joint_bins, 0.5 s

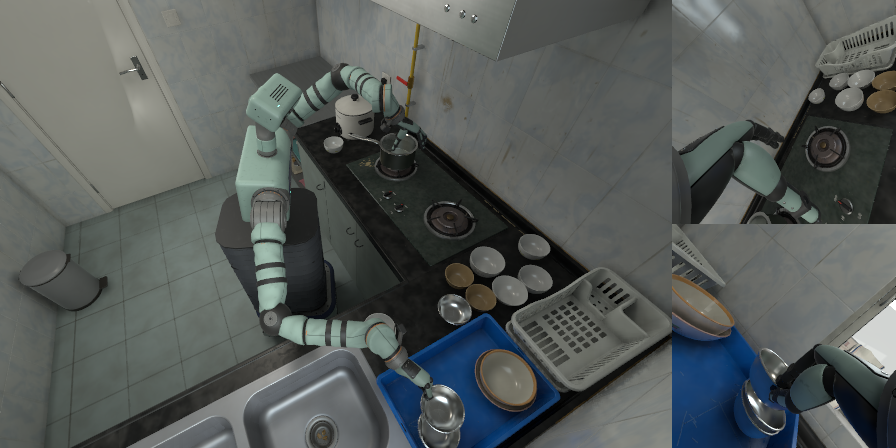R joints 2 67 13 85 30 -56 75, 475 -714 123, 32 -36 -88, 57 -66 48, 0, tips 13 32 104, 18 40 105, 2 41 104. L joints 128 38 -79 83 119 -104 105, 530 -25 402, 0 0 -100, -100 0 0, 81, tips 13 10 103, 18 -89 104, 3 -90 105. Torso joints 224. Base. Camera 270 -892 1061, 0 64 -77, 100 -5 -5

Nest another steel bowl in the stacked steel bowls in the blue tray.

136 131 126 103 128 140 121 0 128 128 128 128 128 128 128 128 128 128 128 128 128 128 128 128 255 128 128 128 128 128 128 128 128 128 128 128 128 128
